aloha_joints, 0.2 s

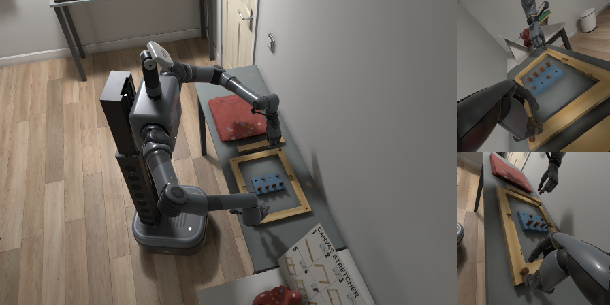R joints 68 88 -91 103 130 -35 -62, 525 -321 58, 2 -1 -100, 44 90 0, 13, tips 17 26 124, 25 66 125, 6 44 75, -13 40 66. L joints 41 46 -41 102 76 -65 -24, 579 88 104, 1 -1 -100, -32 95 -1, 12, tips 16 -27 123, 25 -66 125, 6 -44 75, -13 -41 66. Torso joints 661. Base. Camera 429 -1116 1575, -3 61 -79, 100 7 2
[0.711, 0.812, -0.720, 1.778, 1.334, -1.130, -0.422, 0.13, 0.016, -0.027, 0.123, 0.025, -0.066, 0.125, 0.006, -0.044, 0.075, -0.013, -0.041, 0.066, 1.178, 1.528, -1.589, 1.796, 2.266, -0.606, -1.083, 0.13, 0.017, 0.026, 0.124, 0.025, 0.066, 0.125, 0.006, 0.044, 0.075, -0.013, 0.040, 0.066, 0.661, 0.000, 0.000, 0.000]

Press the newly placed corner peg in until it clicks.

[0.712, 0.811, -0.721, 1.776, 1.335, -1.130, -0.423, 0.12, 0.017, -0.027, 0.124, 0.026, -0.067, 0.125, 0.006, -0.044, 0.075, -0.013, -0.041, 0.066, 1.222, 1.511, -1.626, 1.797, 2.285, -0.603, -1.069, 0.13, 0.016, 0.026, 0.124, 0.025, 0.066, 0.125, 0.006, 0.044, 0.075, -0.013, 0.040, 0.066, 0.661, 0.000, 0.000, 0.000]
